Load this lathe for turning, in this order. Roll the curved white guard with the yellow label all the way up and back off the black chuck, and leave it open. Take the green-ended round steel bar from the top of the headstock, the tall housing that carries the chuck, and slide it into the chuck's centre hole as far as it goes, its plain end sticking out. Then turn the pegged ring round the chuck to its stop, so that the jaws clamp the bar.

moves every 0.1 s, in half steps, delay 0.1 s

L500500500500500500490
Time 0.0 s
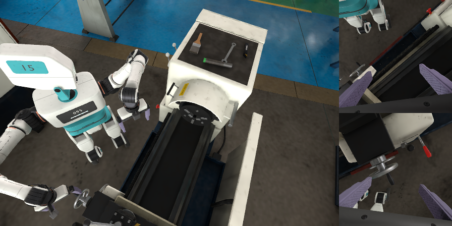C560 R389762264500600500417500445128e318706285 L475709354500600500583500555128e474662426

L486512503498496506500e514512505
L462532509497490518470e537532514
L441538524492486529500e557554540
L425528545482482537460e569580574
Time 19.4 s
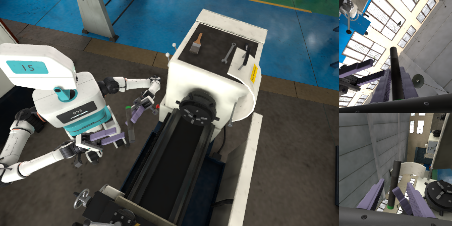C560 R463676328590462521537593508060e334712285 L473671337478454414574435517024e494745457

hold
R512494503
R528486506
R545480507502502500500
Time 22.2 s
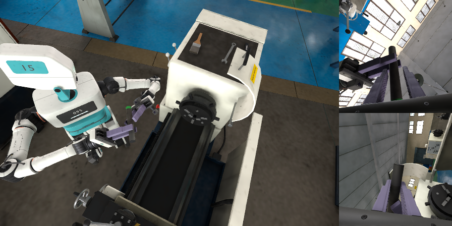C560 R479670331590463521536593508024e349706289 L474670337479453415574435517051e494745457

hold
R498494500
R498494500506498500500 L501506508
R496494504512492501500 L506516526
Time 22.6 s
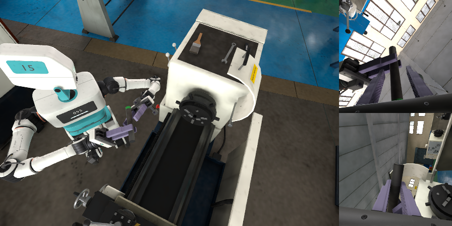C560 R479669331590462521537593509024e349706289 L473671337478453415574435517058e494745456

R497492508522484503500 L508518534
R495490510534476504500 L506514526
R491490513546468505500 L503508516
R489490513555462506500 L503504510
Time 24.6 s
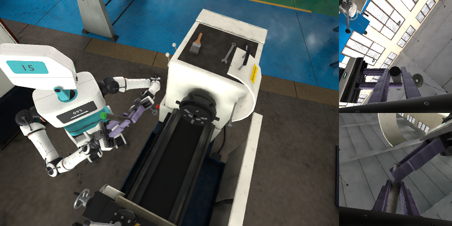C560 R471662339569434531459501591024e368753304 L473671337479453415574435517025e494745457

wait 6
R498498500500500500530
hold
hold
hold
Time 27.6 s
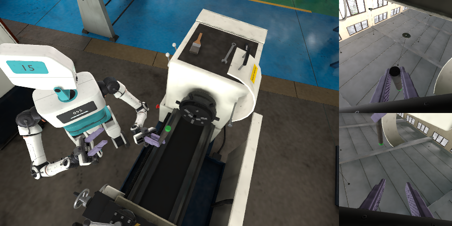C560 R444684327569435531459501591054e336773303 L511704326561436453576528559024e472785424

L554548494472484534500
L552546497470482532500
L552540499468482530500
L548536501468484528500
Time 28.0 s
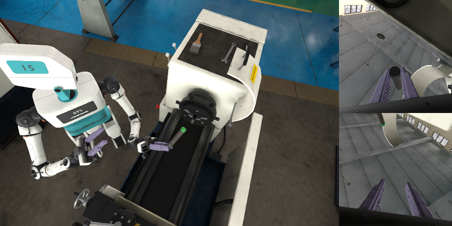C560 R444684327569435531459501591054e337773303 L524715325582447477555561557024e459789406

L544534505468484526500
L543532507466484524500
L539528507465484522500
L535524512465482522500
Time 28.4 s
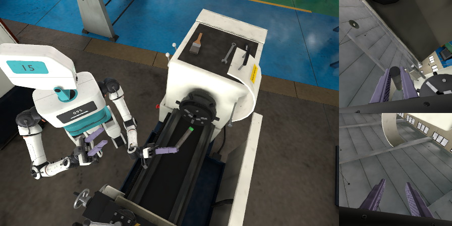C560 R444684327569435531459501591054e337773303 L534724326593464503532585542024e453785390

L529522514465480520500
L523518516463480518500
L521514521465480518500
L518512527465480518500
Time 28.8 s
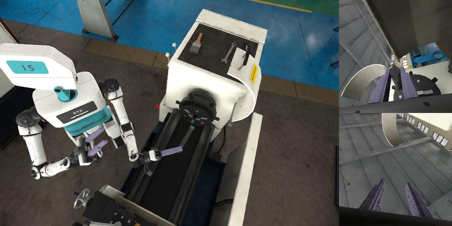C560 R444684327569435531459501591054e337773303 L540730330595486526510598517024e451775376

L516508533473484514500
L517502539488492507500
L517498541498498500500
L512496533
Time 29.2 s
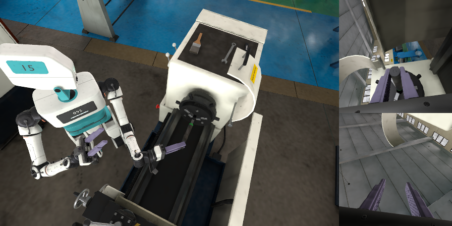C560 R444684327569435531459501591054e337773303 L544732338593501537499600499024e452768370

L505494520
hold
hold
hold
hold
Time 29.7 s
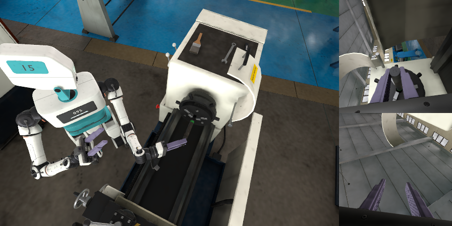C560 R444684327569435531459501591054e337773303 L546732341593501537499600499024e453770373

hold
L498492500
hold
hold
hold
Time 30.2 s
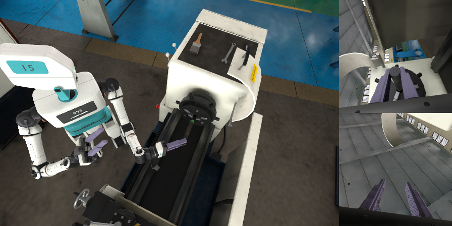C560 R444684327569435531459501591054e337773303 L546731341593501537499600499024e453770372

L502498502504498498500
L504498504
L507498510
L507496516504500498500
L507496522
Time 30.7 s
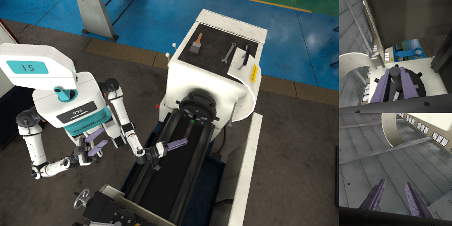C560 R444684327569435531459501591054e337773303 L547732342593501538499600499024e453770373

L510496525
L512496533
L515496537
L517494539
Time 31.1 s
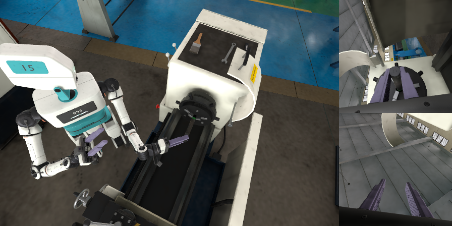C560 R444684327569435531459501591054e337773303 L549732348593501538499600500024e454773376

L517496543
L517496543
L517496543
L515496541
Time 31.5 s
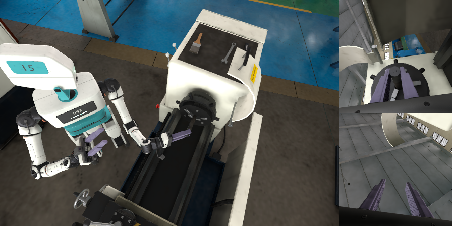C560 R444684327569435531459501591054e337773303 L553732357593501537499600500024e456777381

L515496537
L512494531
L510494527
L508496524
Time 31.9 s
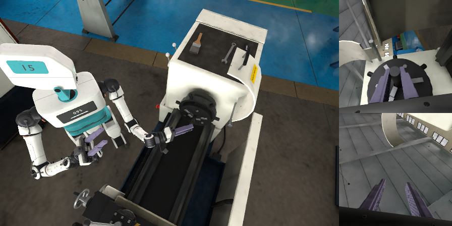C560 R444684327569435531459501591054e337773303 L557732366593501538500600500024e458779385

L507496520
L505496516
L503496512
L503496508
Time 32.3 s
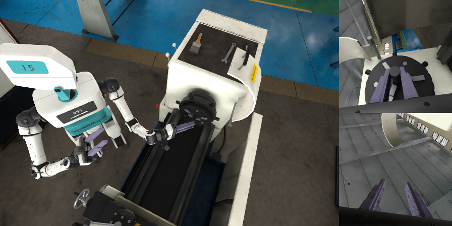C560 R444684327569435531459501591054e337773303 L559732370593501538499600500024e458780387

L503496510
hold
hold
L500500502500500500500
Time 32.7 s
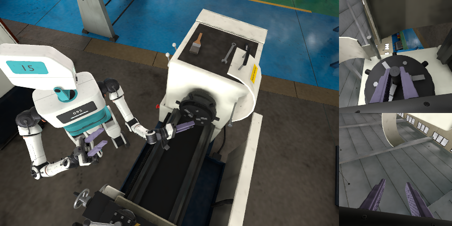C560 R443684327569435531459501591054e337773303 L559732370593501537500600500024e458781387

hold
hold
hold
L500500500500500500500
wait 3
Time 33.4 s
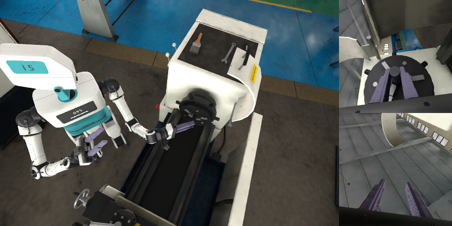C560 R443684327569435531459501591054e337773303 L559732370593501537499600499024e458780387

L498498500500500500526
hold
hold
hold
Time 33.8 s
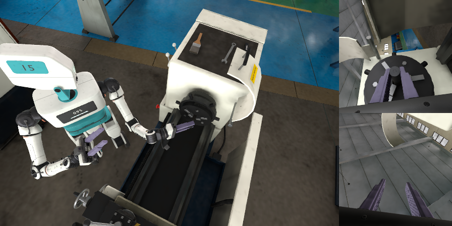C560 R443684327569435531459501591054e337773303 L558732370593501537499600499033e458780387

L500502500
hold
hold
L492500503502500498500
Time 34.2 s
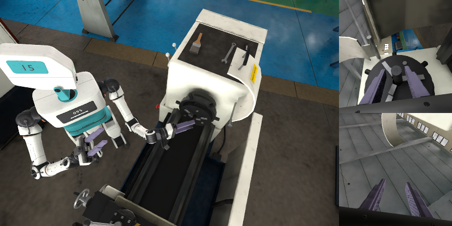C560 R443684327569435531459501591054e337773303 L558732370593501537499600499050e458780387

L478496505504498498500
L456496505502496498500
L434496502498494498500
L419494517492486501500
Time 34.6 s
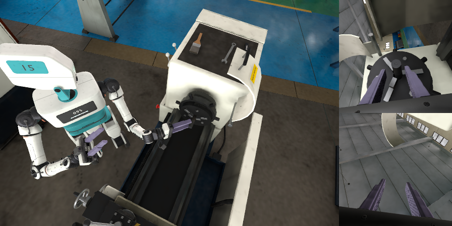C560 R443684327569435531459501591054e337773303 L551731371592499539501600500050e455782388

L413488544486474501497
L418486570484466503500
L427486585484462505500
L446490596483464511500
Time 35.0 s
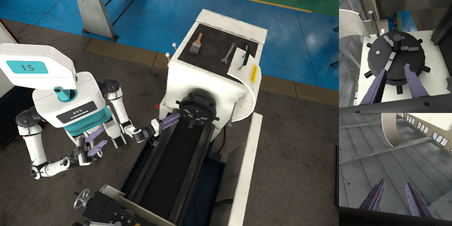C560 R443684327569435531459501591054e337773303 L533729382583505556500600491047e448783384

L465498603481468519500
L492508593483478519500
L523516575491488513500
L538516554496494506500
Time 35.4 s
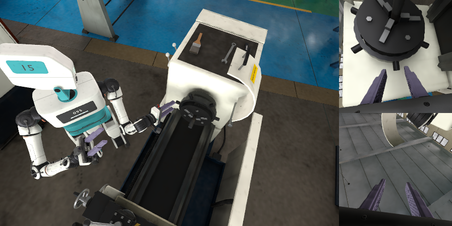C560 R443684327569435531459501591054e337773303 L528729402569522569491597477047e449779379

L532512536
L524508524
L515504517
L509502509
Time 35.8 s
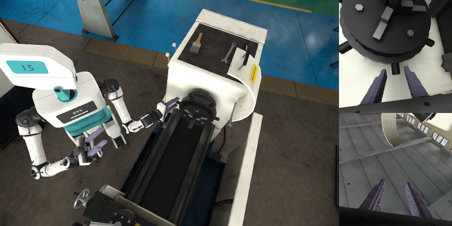C560 R443684327569435531459501591054e336773303 L534732410567524570490597476047e454779382

L504502502
hold
hold
L500500500
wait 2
L500502500
L502504500
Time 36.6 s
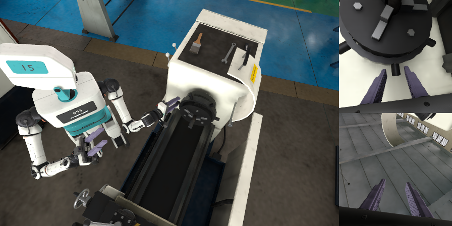C560 R443684327569435531459501591054e337773303 L535732411568524570490597476047e454779383

hold
L500500500
hold
L500500500500500500460
L500500500500500500460
L500500500500500500460
hold
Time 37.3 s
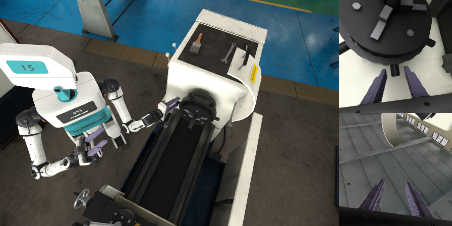C560 R443684327569435531459501591054e337773303 L535733411568524570490597476047e454780383

hold
L500500500500500500474
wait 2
L500498500500500502500
L500492500504498506500e514492499
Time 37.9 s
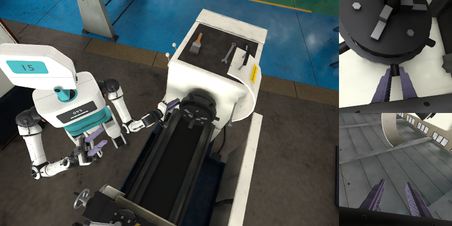C560 R443684327569435531459501591054e337773303 L535733411568524570490597477021e454780383

L500482500509496511500
L502472500515494519500
L504462500522492525500
L508454497528492530500
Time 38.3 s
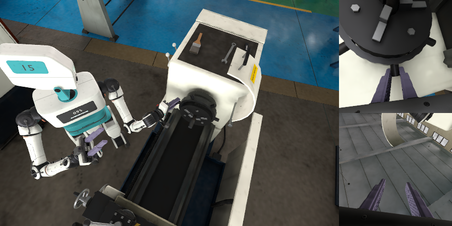C560 R443684327569435531459501591054e337773303 L535730411563525573482597482022e458776381

L512448495532494534500
L518446493532496536500
L524448492534500536500
L527450490534502534500
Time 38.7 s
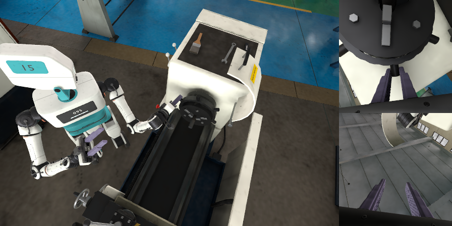C560 R443684327569435531459501591054e337773303 L537719410552523582460591501021e465766377

L531454488532504536500
L535456486531506538500
L539460485530510536500
L541464483529512538500
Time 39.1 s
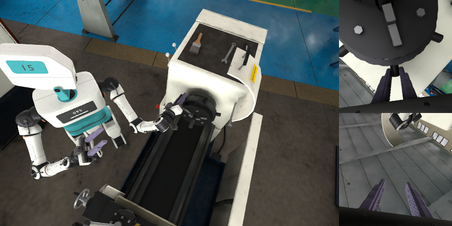C560 R443684327569435531459501591054e337773303 L543709408548516587438575521021e471757375

L545468481527512538500
L547472481525514540500
L551476479525518540500
L553480478525518540500
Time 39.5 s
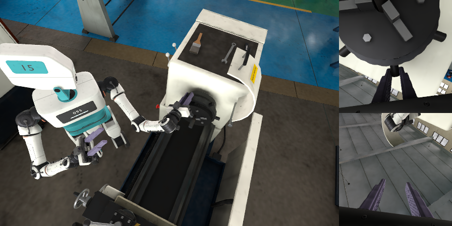C560 R443684327569435531459501591054e337773303 L551701405549513586422551536020e475748374

L555486476523518543500
L555492476521520543500
L555496476521520543500
L551502477519518541500
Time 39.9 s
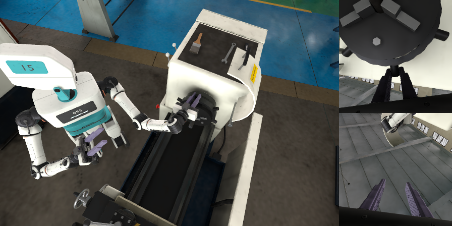C560 R443684327569434531459501591054e337773303 L561697400553514584416520550021e478738373

L547506479515516537500
L539508483510514531500
L533510486508512528500
L525510488508510524500
